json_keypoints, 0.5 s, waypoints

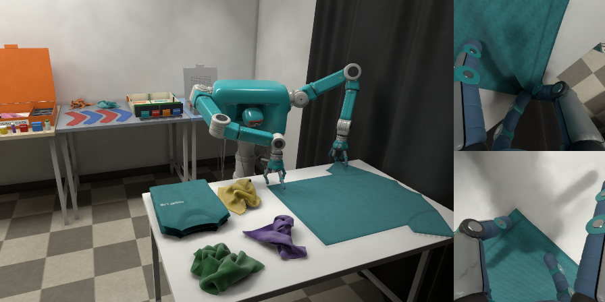R 381 106 830, 1 0 -100, -33 95 0, 61, tips 0 -37 123, 94 0 110, 0 37 123, -94 0 110. L 119 528 833, 0 -1 -100, 32 -95 1, 0, tips 0 6 121, 75 0 122, 0 -6 120, -76 0 122. Base. Camera 1864 -230 1615, -92 6 -39, 5 100 3
{"right": {"points": [380.5, 105.2, 950.4, 394.4, 67.4, 830.3, 368.0, 143.8, 830.4], "thumb": [0.0, -37.2, 123.0], "index": [94.3, 0.0, 110.3], "middle": [0.0, 37.0, 123.3], "ring": [-94.3, 0.0, 110.3]}, "left": {"points": [119.3, 529.3, 952.5, 122.1, 518.7, 832.6, 115.7, 537.7, 832.5], "thumb": [0.0, 5.7, 120.6], "index": [75.2, 0.0, 122.2], "middle": [0.0, -6.4, 120.3], "ring": [-76.4, 0.0, 121.8]}, "base": [0.0, 0.0, 0.000]}

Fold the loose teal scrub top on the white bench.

{"right": {"points": [380.2, 108.9, 948.2, 394.1, 71.0, 828.2, 367.7, 147.6, 828.3], "thumb": [0.0, -36.6, 123.0], "index": [96.3, 0.0, 108.3], "middle": [0.0, 37.3, 123.4], "ring": [-96.3, 0.0, 108.3]}, "left": {"points": [119.2, 529.4, 952.5, 122.0, 518.8, 832.6, 115.7, 537.8, 832.5], "thumb": [0.0, -12.0, 107.6], "index": [75.1, 0.0, 122.3], "middle": [0.0, 19.6, 98.3], "ring": [-75.6, 0.0, 122.3]}}
